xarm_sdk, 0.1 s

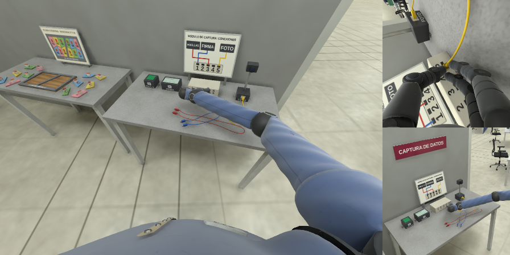R 1048 -83 65, 61 -64 -46, -3 57 -82, 0, tips 0 -11 177, 15 14 179, -15 6 177. Base. Camera 136 1 740, 64 3 -77, 5 -100 0
arm.set_servo_cartesian([1048.2, -82.8, 64.5, -119.5, 19.4, -146.9])
arm.set_gripper_position(0)
arm.move_thumb(0.0, -11.0, 176.7)
arm.move_index(15.2, 14.2, 178.9)
arm.move_middle(-15.2, 6.3, 177.1)
base.move(0.0, 0.0, 0.0)

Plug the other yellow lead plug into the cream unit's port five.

arm.set_servo_cartesian([1050.5, -110.5, 71.2, -121.7, 21.1, -149.5])
arm.move_thumb(0.0, -8.2, 175.7)
arm.move_index(15.2, 9.2, 177.0)
arm.move_middle(-15.2, 6.7, 177.3)
